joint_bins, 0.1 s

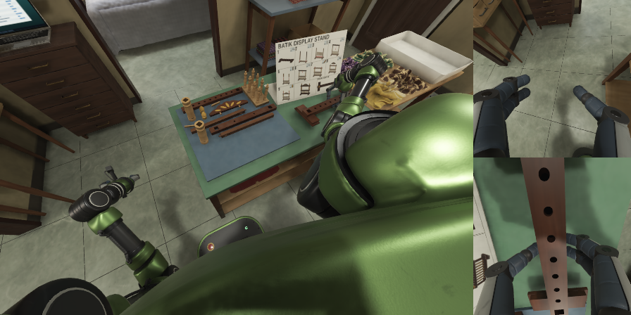R joints 60 55 49 32 -84 121, 482 -800 61, -4 0 -100, -100 -2 4, 33, tips 0 -25 144, 12 25 146, -12 25 146. L joints 17 -8 130 31 -89 69, 523 315 28, 65 33 -68, 16 -94 -30, 67, tips 0 42 146, 12 -42 147, -12 -42 147. Torso joints 485. Base. Head -26 61. Camera 92 -31 673, 43 -21 -88, -43 -90 0

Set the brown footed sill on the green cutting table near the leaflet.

128 128 126 128 130 127 38 128 128 128 128 128 128 128 128 128 128 128 128 128 128 128 137 128 128 128 128 128 128 128 128 128 128 128 128 128 128 128
